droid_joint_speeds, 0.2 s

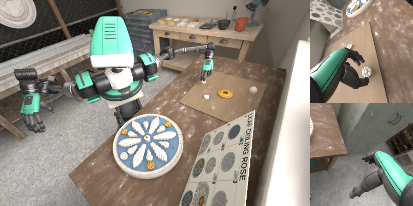R joints 112 129 -42 137 108 -95 33, 284 -414 1021, -2 2 -100, 93 -36 -2, 96, tips 15 -12 123, 21 106 124, 4 107 126, -12 107 121, -28 104 102. L joints 118 128 -85 93 121 -96 -78, 247 593 856, -1 1 -100, -66 75 1, 46, tips 15 -17 124, 24 -77 126, 6 -77 126, -10 -40 66, -22 -39 60. Torso joints 109. Base. Camera 930 -107 1486, -68 27 -68, 45 89 -10

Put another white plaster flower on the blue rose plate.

[-0.01, -0.01, 0.01, 0.00, 0.00, 0.00, 0.01, 0.00, 0.000, 0.000, 0.000, 0.000, 0.000, 0.000, 0.000, 0.000, 0.000, 0.000, 0.000, 0.000, 0.000, 0.000, 0.000, 0.00, -0.08, -0.14, -0.09, -0.01, 0.02, -0.15, 0.52, 0.000, 0.000, 0.000, 0.000, 0.000, 0.000, 0.000, 0.000, 0.000, 0.000, 0.000, 0.000, 0.000, 0.000, 0.000, 0.000, 0.000, 0.000, 0.00]
